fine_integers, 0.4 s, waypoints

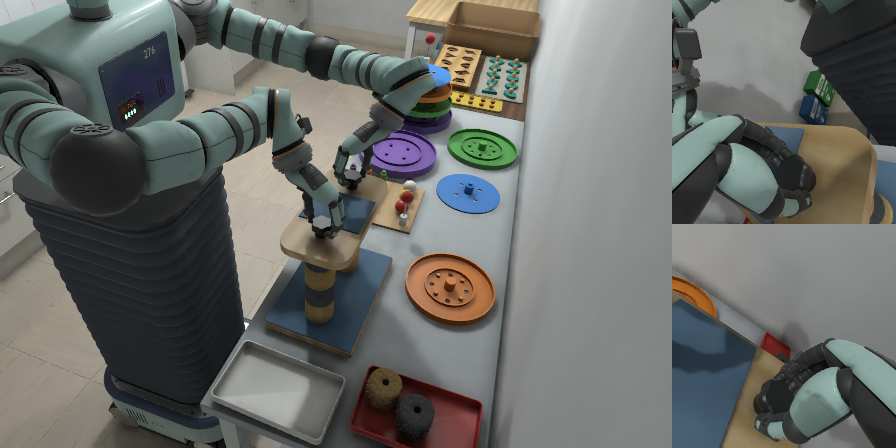R 482 -103 263, -1 1 -100, 94 -34 -1, 31, tips 13 17 104, 18 61 106, 3 60 105. L 490 46 265, 0 -1 -100, 61 80 -1, 31, tips 12 -17 104, 18 -62 105, 3 -60 105. Base. Camera 672 -655 787, -21 71 -67, 95 32 4
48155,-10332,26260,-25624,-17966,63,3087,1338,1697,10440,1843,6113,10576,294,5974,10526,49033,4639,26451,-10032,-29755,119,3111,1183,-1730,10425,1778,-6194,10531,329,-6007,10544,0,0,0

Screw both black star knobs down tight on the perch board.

48148,-10288,26281,-26902,-16318,71,3662,1319,1433,10455,1890,6558,10580,289,6398,10538,49050,4650,26492,-12043,-29054,17,3723,1455,-1358,10438,1776,-6426,10554,324,-6371,10509,-3,3,4
